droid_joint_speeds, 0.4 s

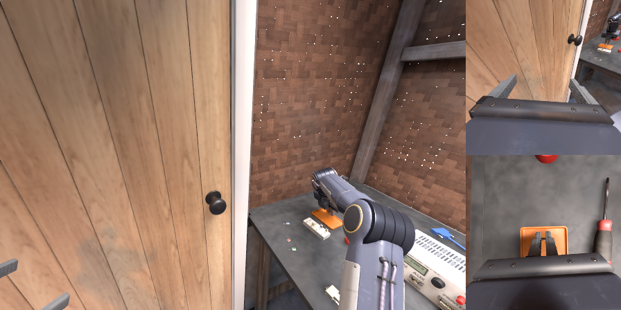R joints 25 38 -4 55 141 -63 59, 545 -605 838, 9 -44 -89, -97 -22 1, 9. L joints -4 -45 -9 122 25 48 113, 310 234 1081, 81 -48 -33, -55 -81 -20, 110. Torso joints 329. Base. Camera 61 -25 1379, 89 -24 -40, -26 -97 0

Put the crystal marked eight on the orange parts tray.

[0.01, 0.01, 0.00, 0.00, 0.00, 0.02, 0.01, 1.00, 0.00, 0.00, 0.00, 0.00, 0.00, 0.00, 0.00, 0.00, 0.000, 0.000, 0.000, 0.000]
